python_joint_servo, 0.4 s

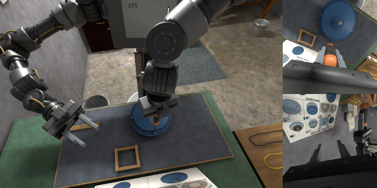R joints 69 58 -82 108 0 12 75, 602 -167 275, 47 88 -6, -88 47 1, 46. L joints 127 -3 -131 98 -43 31 -145, 510 34 216, 0 0 -100, -42 91 0, 29. Torso joints 773. Base. Camera 736 9 672, -58 -6 -81, -5 100 -4
right.servo_j([1.204, 1.012, -1.440, 1.882, -0.003, 0.215, 1.317])
right.gripper.move(0.046)
left.servo_j([2.220, -0.050, -2.291, 1.706, -0.746, 0.550, -2.535])
left.gripper.move(0.029)
torso.move(0.773)
base.move(0.000, 0.000, 0.000)

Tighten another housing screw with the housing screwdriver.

left.servo_j([2.156, -0.008, -2.174, 1.683, -0.908, 0.516, -1.833])
left.gripper.move(0.000)
